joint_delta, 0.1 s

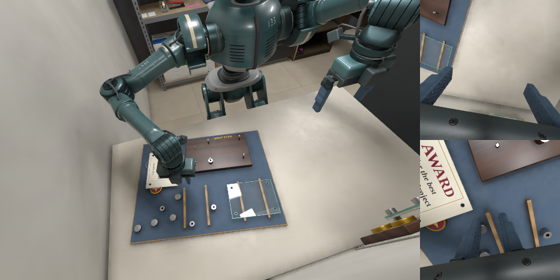R joints 70 67 -72 97 -98 90 -136, 454 -374 75, -1 1 -100, 26 97 1, 28. L joints 123 20 -102 78 -60 97 -124, 483 81 325, 0 0 -100, 0 100 0, 110. Torso joints 357. Base. Camera 756 -308 685, -58 9 -81, 26 96 -8

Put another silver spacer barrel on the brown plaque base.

R518485483387499486435500 L501499500498501501499500 T499 B500500500
